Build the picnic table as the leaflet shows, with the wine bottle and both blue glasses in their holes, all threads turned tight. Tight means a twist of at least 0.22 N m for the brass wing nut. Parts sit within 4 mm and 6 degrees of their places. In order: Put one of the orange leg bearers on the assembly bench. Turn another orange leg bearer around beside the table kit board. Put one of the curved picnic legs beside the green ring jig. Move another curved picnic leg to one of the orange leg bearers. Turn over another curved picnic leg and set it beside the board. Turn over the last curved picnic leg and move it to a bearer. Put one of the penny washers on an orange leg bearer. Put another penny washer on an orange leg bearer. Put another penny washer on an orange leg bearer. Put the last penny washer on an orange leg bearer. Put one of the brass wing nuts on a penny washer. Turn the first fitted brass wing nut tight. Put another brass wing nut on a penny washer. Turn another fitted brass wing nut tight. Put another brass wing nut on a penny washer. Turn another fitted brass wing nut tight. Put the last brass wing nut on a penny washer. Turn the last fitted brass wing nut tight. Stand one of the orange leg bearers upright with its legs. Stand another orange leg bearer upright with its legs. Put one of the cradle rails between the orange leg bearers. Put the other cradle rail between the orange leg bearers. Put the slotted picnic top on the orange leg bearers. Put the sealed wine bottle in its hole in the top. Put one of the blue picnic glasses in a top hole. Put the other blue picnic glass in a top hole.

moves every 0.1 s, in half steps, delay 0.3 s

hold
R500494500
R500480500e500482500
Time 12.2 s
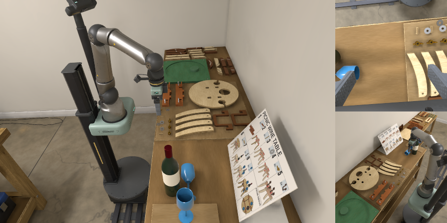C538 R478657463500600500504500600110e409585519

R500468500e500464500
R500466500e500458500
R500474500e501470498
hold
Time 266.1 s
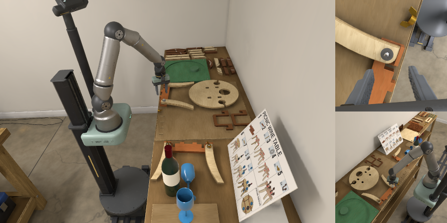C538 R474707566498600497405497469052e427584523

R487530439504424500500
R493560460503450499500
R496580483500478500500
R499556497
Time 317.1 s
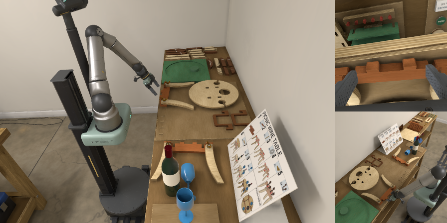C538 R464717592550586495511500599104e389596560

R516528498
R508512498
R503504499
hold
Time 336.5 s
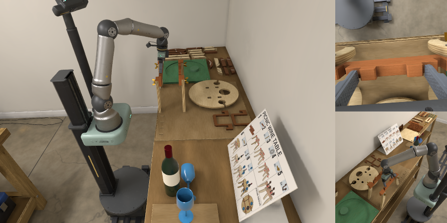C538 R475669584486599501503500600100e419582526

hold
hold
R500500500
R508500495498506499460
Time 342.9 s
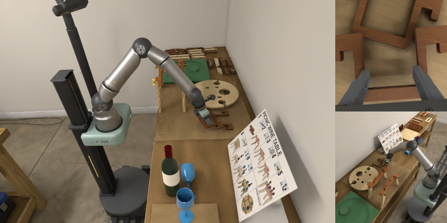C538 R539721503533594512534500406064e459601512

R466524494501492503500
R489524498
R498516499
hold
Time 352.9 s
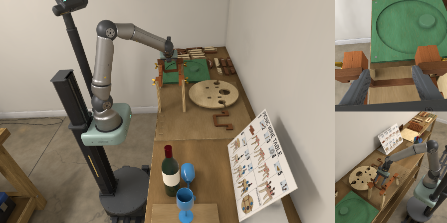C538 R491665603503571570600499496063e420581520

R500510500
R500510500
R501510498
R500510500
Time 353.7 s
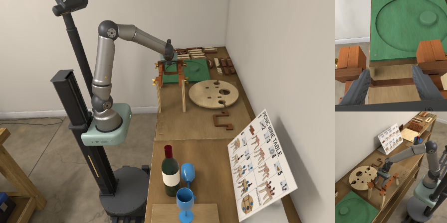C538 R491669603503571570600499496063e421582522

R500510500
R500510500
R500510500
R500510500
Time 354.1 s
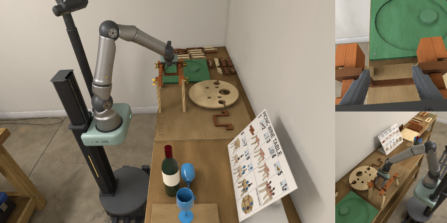C538 R491672603503571570600499496063e422582523

R498508499
hold
hold
R500502500501500498500
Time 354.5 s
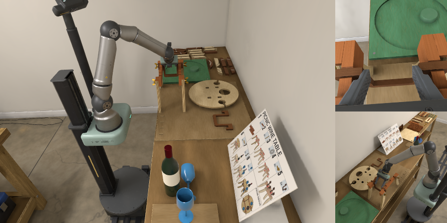C538 R491674603503571570600499496063e423583524

hold
R500502500498500499500
hold
hold
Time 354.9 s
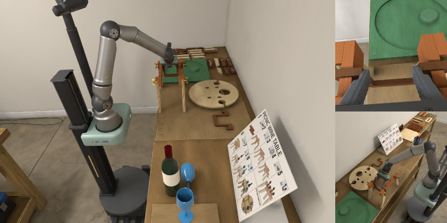C538 R491674603503570571600500496063e423583523

hold
R500502500498500499490
R500502500498500499490
R500502500501500498490
R500500500501500498497
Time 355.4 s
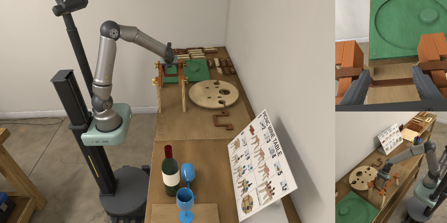C538 R491674603503570571600500496063e423583523

hold
hold
hold
hold
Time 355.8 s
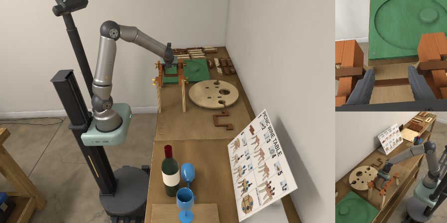C538 R491674603504570571600499496050e423583523

R499482483
R501462465499500502500
R504444460498502503500
R516438468497504505500
R543450466492512512500
R571470463488522519500
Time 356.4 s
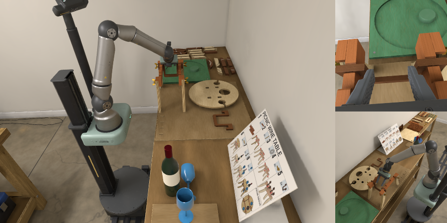C538 R491670599504571571600499496050e421581521

R583486463484526521500
R581496462483526522500
R578508457484526521500
R572522451485526519500
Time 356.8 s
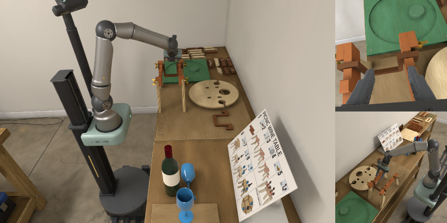C538 R500659591504575566599507486050e421581519

R561536442485528519500
R554548435485528519500
R552554431485528516500
R550556433485530516500e542530520
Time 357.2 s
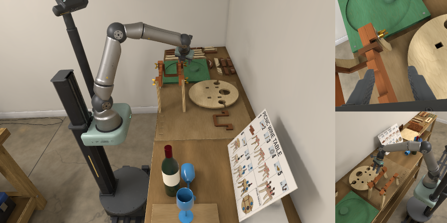C538 R515660583503582557593519468050e432586524

R549556432483530515500
R550556430484530514500
R551554428484530514500
R550556430484532514500
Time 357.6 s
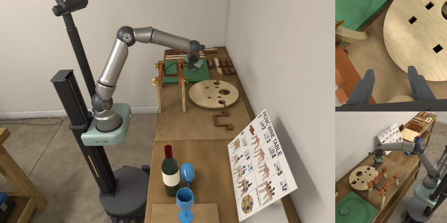C538 R529672567502589545578527443050e442593528

R550556433484532511500
R549554432483530508500
R550556430483532508500
R552556431483532508500
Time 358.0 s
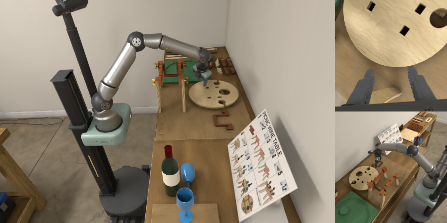C538 R540685551501594533559526423050e453602530

R552554431484532506500
R550554430484534506500
R551554428483534504500
R550556430483532504500
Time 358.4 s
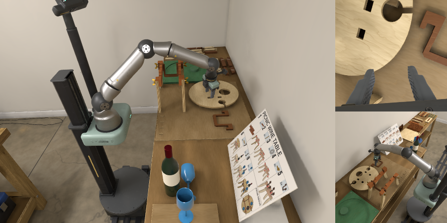C538 R552697536501598520537518409050e465613531

R549556432483532504500
R547550435484530502500
R528530461490520501500
R509510487
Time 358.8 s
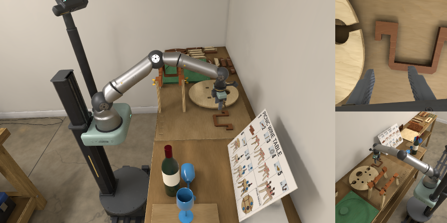C538 R562707522501600509515509402050e476629528

hold
hold
R501524503501498498503
R501548503
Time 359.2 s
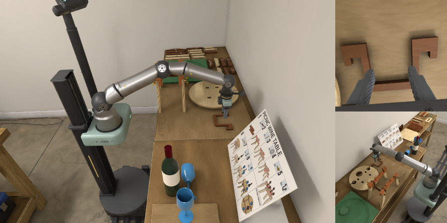C538 R569716511499600500496500400050e482640524

R499552502
R498540499
R500528500500500500503
R502518501
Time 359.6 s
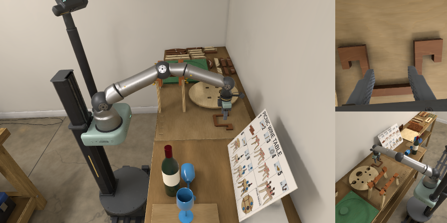C538 R569720511500600500497500400050e482641524

R500508500
hold
R500500500
hold
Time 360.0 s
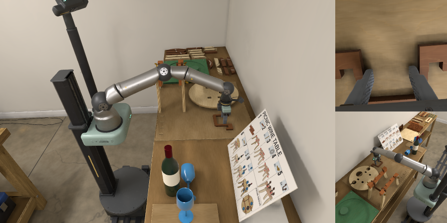C538 R569728511500600500497500400053e483645524

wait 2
R498500499500500500520
R499500497
hold
R501498498499498497500
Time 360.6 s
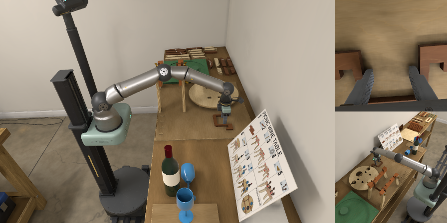C538 R569728511500600500497500400053e483645524

R502488501500490488500
R500476504501480479500
R498470506502476475500
R497468505503474473500e465432513
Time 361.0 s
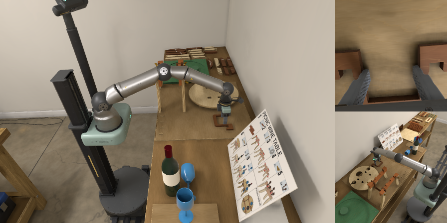C538 R569728511502600500499500400064e483644525

R485458512511462464500
R470446521520452454500
R459440523521450452500
R458444525520454458500
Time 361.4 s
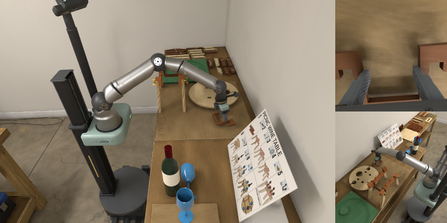C538 R569722512521598506519501402064e477630528

R453440525520456461500
R439430525522458466500
R426424526525462473500
R419424529526468481500
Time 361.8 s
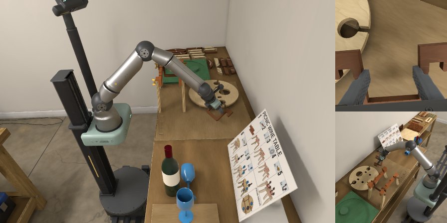C538 R560709518546583533554504416064e464606511

R417426525526472488500
R417426525525474490500
R417426525525474490500
R416426524524474492500
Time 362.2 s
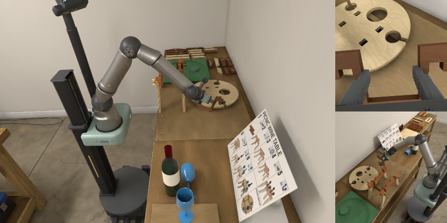C538 R543692523548565558574505433064e450594494

R415426521524474492500
R414426523524472489500
R412424522524472489500
R412424522525474490500
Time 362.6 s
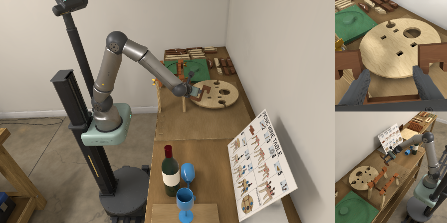C538 R525676529540550577586509449064e437586491

R414426526525474490500
R419432541528472490500
R429446559528472490500
R453472581526474488500
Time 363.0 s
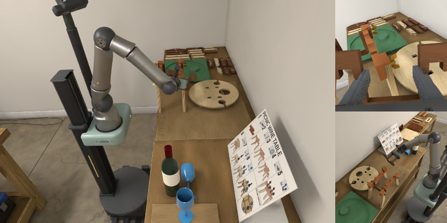C538 R505660534528532590594508468064e424580492

R474494600526478488500
R486506607525482490500
R488508592520486491500
R492504550510492495500
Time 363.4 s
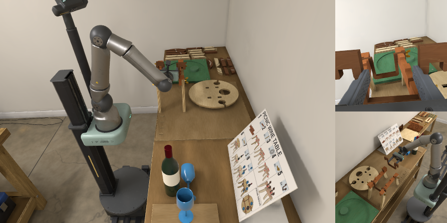C538 R492651549512512599599504488064e420579494

R499502513
hold
hold
hold
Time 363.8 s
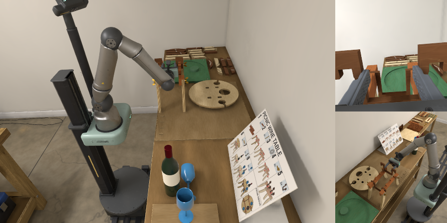C538 R490652565504500600600499496064e430582496

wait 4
R500508500500498500500
R500516500
R501524498
R500528500
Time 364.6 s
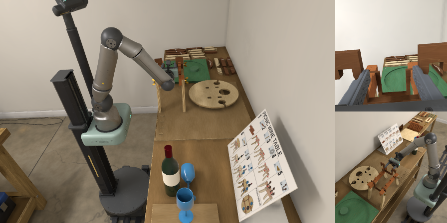C538 R490652565504500600600500496064e431583496

R500538500e532516502
R500546500
R500546500
R501542498
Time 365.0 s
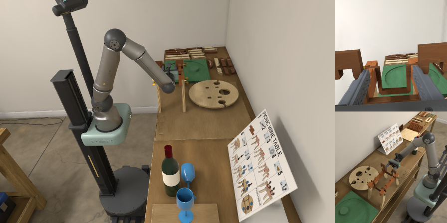C538 R490656564503500600600499497064e435585495

R500532500
R500520500
R500510500
hold
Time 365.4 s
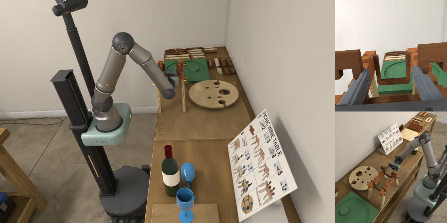C538 R490667564503500600600500497064e443589495

hold
hold
hold
hold
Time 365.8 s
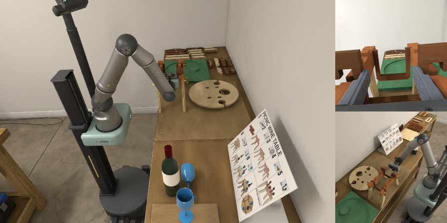C538 R490670564503500600600500497064e446591495

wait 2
R500502500
R500506500500502500500
R500508500
R498510499
R498510499
R500510500
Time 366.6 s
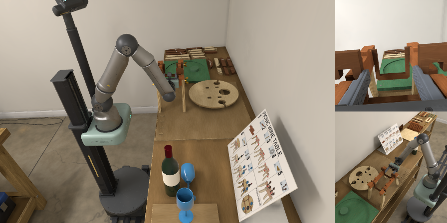C538 R490670564504500600600499496064e446591495

R500510500
R500510500
R500510500
R500510500
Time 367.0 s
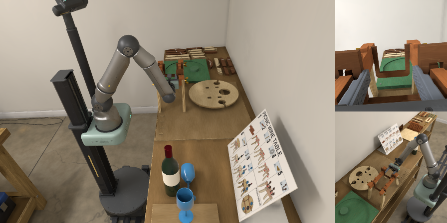C538 R490672564504500600600500496064e448592494

R500510500
R500510500
R500510500
R500510500
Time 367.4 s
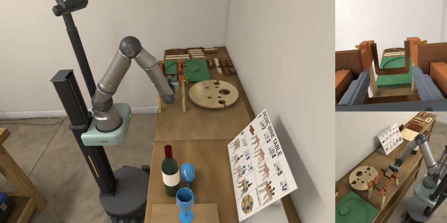C538 R490675564504500600600500496064e450593494

R500510500
R500510500
R500510500
R500510500
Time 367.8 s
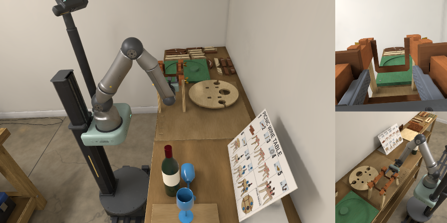C538 R490677564504500600600500496064e452595494

R500510500
R500510500
R500508500
R500504500
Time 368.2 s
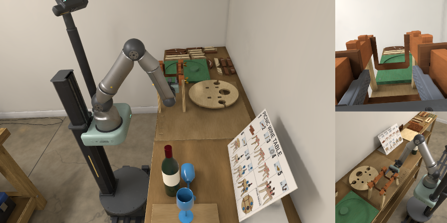C538 R490679564504500600600499496064e454596494

hold
hold
R500502500500500500486
hold
hold
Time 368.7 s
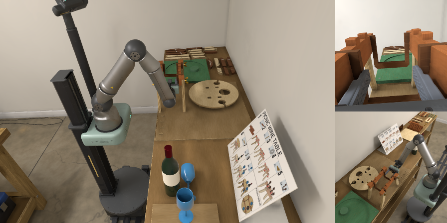C538 R490680564504500600600499496064e455597493

hold
hold
hold
R499500476
R497494453500500500497
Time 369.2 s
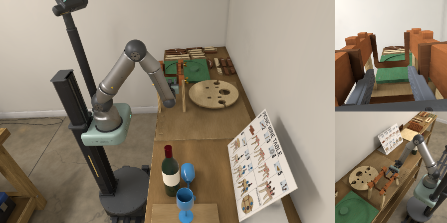C538 R490681564504500600600499496050e455597493

R498466456
R498436473
R499414480
R503404481498500499500
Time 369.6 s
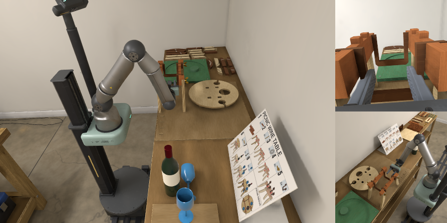C538 R490679558504500600600499496047e454597491

R515410488492498483500
R531428496483496463500
R553462499474494445500
R566492497466494431500
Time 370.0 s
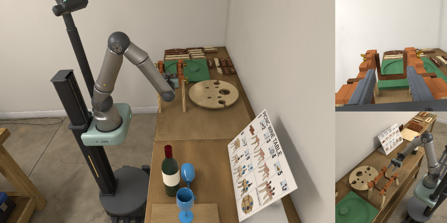C538 R490660553504501600600497497047e438587492

R573508497463492424500
R573508497462490423500
R573508494461486427500
R573508494460480429500
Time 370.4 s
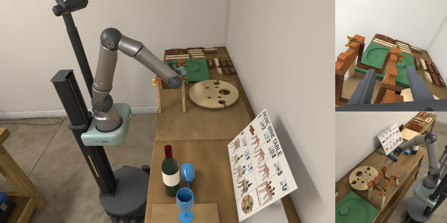C538 R502654553504521598588453507047e431583494

R573508494459474431500
R570508495457470434500
R571508493456466436500
R571508493456462439500
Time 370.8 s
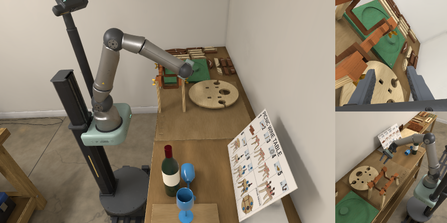C538 R519655552510546588547420536047e433584496

R571508493456458443500
R572506492454454446500
R572504492453450451500
R571504493453446455500
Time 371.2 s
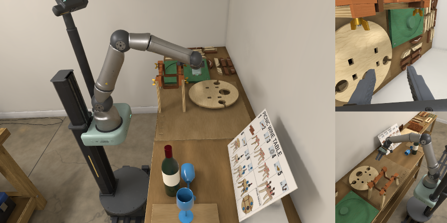C538 R534657551515567573493427568047e440587498

R569506492452444457500
R566506490452442460500
R558504487452440467500
R552504486451438473500
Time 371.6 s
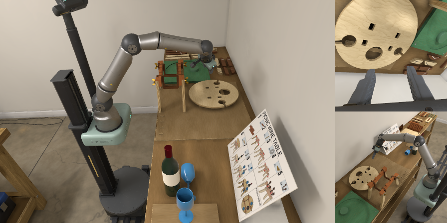C538 R548658549517582555447460575047e450593503

R547504485450434478500
R546506484450434482500
R549524484450436485500
R545546489456444486500
